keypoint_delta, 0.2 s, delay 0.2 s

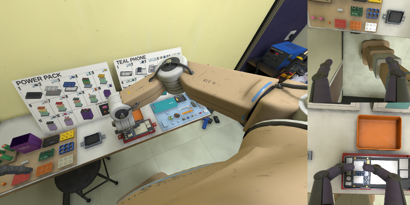R -137 600 312, -13 94 32, 93 0 37, 17, tips 0 -18 130, 0 16 131. L -422 383 34, 0 100 0, 86 0 51, 126, tips 0 75 146, 0 -74 147. Base. Head -30 50. Camera 619, 0 76 64, 100 0 0

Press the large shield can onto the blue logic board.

R501502501513500506485500494t500502499i500497498 L500500500 B500500500
